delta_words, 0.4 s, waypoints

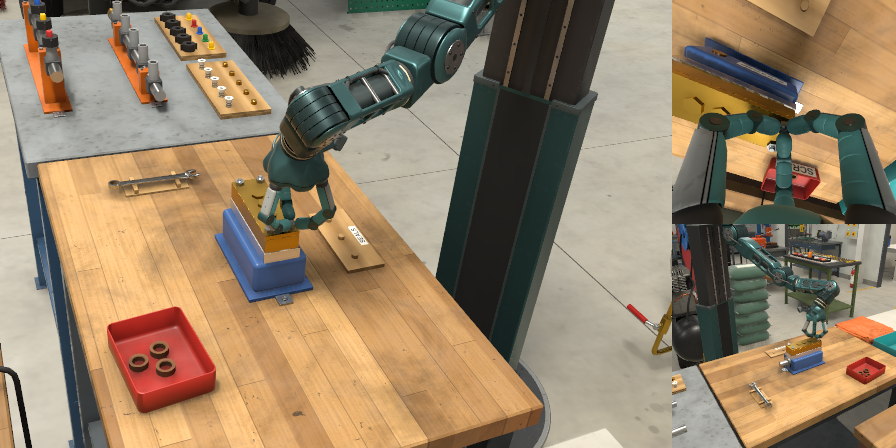R -9 687 1021, -1 100 5, 30 5 -95, 10, tips 0 -14 136, 12 7 137, -11 6 137. Base. Camera 807, 5 55 83, 100 -9 0

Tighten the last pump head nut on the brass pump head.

R right 1 down 1 ccw 52 open 5t500498500i502501500m498501500 B500500500
